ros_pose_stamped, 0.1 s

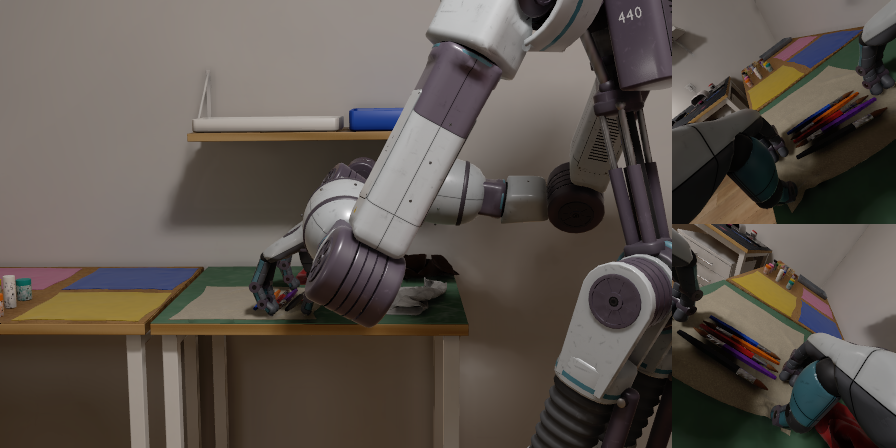R 703 -32 784, 0 0 -100, 83 56 0, 44, tips 21 26 153, 29 90 155, 6 90 154. L 567 151 785, 1 0 -100, -83 -56 -1, 44, tips 21 -26 153, 29 -91 155, 6 -91 154. Base. Camera -784 1398 1202, 69 -71 -14, -72 -70 -1
right_pose: {position: {x: 0.7029, y: -0.0317, z: 0.7838}, orientation: {x: 0.468, y: 0.884, z: 0.001, w: 0.002}}
right_gripper: {position: 0.0436}
right_thumb: {thumb_x: 0.0212, thumb_y: 0.0259, thumb_z: 0.1532}
right_index: {index_x: 0.0294, index_y: 0.0899, index_z: 0.1545}
right_middle: {middle_x: 0.0060, middle_y: 0.0900, middle_z: 0.1543}
left_pose: {position: {x: 0.5666, y: 0.1510, z: 0.7851}, orientation: {x: -0.884, y: 0.468, z: -0.003, w: 0.001}}
left_gripper: {position: 0.0443}
left_thumb: {thumb_x: 0.0212, thumb_y: -0.0259, thumb_z: 0.1534}
left_index: {index_x: 0.0293, index_y: -0.0905, index_z: 0.1548}
left_middle: {middle_x: 0.0061, middle_y: -0.0906, middle_z: 0.1544}
base: {forward: 0.0000, left: 0.0000, turn_left: 0.000}

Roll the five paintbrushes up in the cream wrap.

right_pose: {position: {x: 0.7029, y: -0.0317, z: 0.7813}, orientation: {x: 0.468, y: 0.884, z: 0.001, w: 0.003}}
right_gripper: {position: 0.0438}
right_thumb: {thumb_x: 0.0214, thumb_y: 0.0258, thumb_z: 0.1528}
right_index: {index_x: 0.0295, index_y: 0.0901, index_z: 0.1546}
right_middle: {middle_x: 0.0060, middle_y: 0.0895, middle_z: 0.1542}
left_pose: {position: {x: 0.5666, y: 0.1510, z: 0.7831}, orientation: {x: -0.884, y: 0.468, z: -0.004, w: 0.001}}
left_thumb: {thumb_x: 0.0212, thumb_y: -0.0260, thumb_z: 0.1534}
left_index: {index_x: 0.0294, index_y: -0.0905, index_z: 0.1548}
left_middle: {middle_x: 0.0060, middle_y: -0.0905, middle_z: 0.1545}
base: {forward: 0.0000, left: -0.0002, turn_left: 0.000}
